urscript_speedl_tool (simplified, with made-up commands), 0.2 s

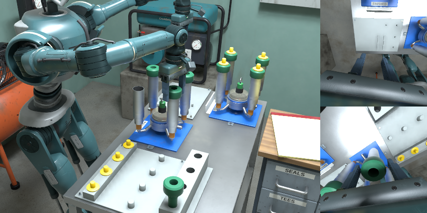R 58 565 1084, 1 100 0, -68 0 -74, 72. L 103 510 1486, 1 100 -1, -56 0 -83, 42. Base. Camera 783, 1 49 87, 100 -2 0

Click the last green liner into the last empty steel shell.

right: speedl(in_tool([0.001, -0.001, -0.064, 0.00, 0.00, 0.00]), a=5)
right: rq_move(88)
left: speedl(in_tool([0.000, 0.000, 0.000, 0.00, 0.00, 0.00]), a=5)
left: rq_move(157)
set_base([0.000, 0.000, 0.00])
